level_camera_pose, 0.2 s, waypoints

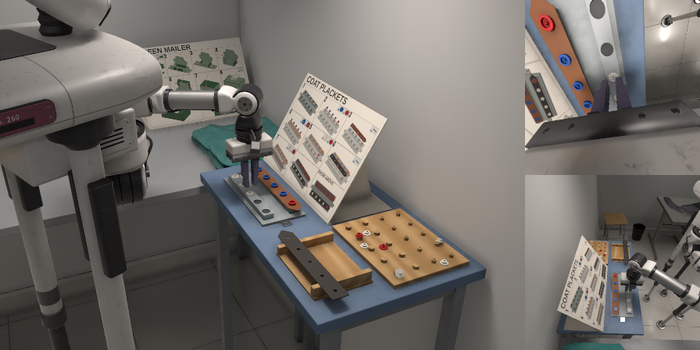R -38 684 1288, 0 100 0, -91 0 -42, 13. Camera 741, 0 46 89, 100 1 0
R491671572500600500409500458013

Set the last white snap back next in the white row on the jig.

R497665565500600500409500459013
